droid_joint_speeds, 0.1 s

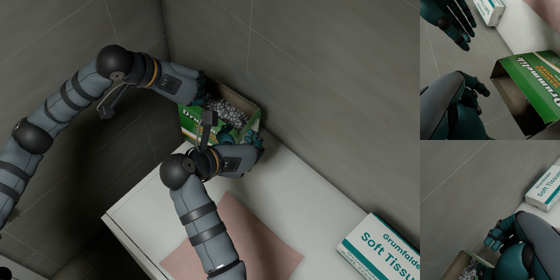R joints 90 11 -73 83 38 -90 148, 608 28 328, 61 54 -58, 49 -83 -26, 30, tips 15 24 125, 21 69 125, 4 69 125, -12 70 122, -28 72 109. L joints 80 32 -40 76 63 -84 -64, 616 185 329, 61 30 -73, -23 95 20, 51, tips 15 -2 125, 15 -92 126, 6 -43 74, -10 -40 67, -21 -39 60. Torso joints 738. Camera 270 -255 1166, 30 33 -89, 71 -71 -3

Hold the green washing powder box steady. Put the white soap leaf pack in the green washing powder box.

[0.00, 0.00, 0.01, 0.01, 0.00, -0.01, 0.00, 0.68, 0.000, 0.000, 0.000, 0.000, 0.000, 0.000, 0.000, 0.000, 0.000, 0.000, 0.000, 0.000, 0.000, 0.000, 0.000, 0.00, 0.00, 0.00, 0.01, 0.00, 0.00, 0.00, 0.47, 0.000, 0.000, 0.000, 0.000, 0.000, 0.000, 0.000, 0.000, 0.000, 0.000, 0.000, 0.000, 0.000, 0.000, 0.000, -0.001]
